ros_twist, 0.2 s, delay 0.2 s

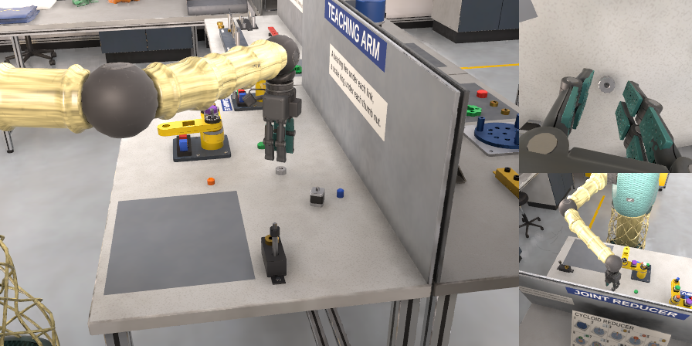R 879 23 65, -1 0 -100, 49 87 0, 42. Base. Camera 699 -1199 652, 9 88 -47, 99 -12 -2

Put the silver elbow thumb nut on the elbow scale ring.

twist: {linear: {x: 0.001, y: 0.000, z: -0.005}, angular: {x: 0.00, y: 0.00, z: 0.00}}
gripper: {position: 0.042}
cmd_vel: {linear: {x: 0.000, y: 0.000}, angular: {z: 0.00}}
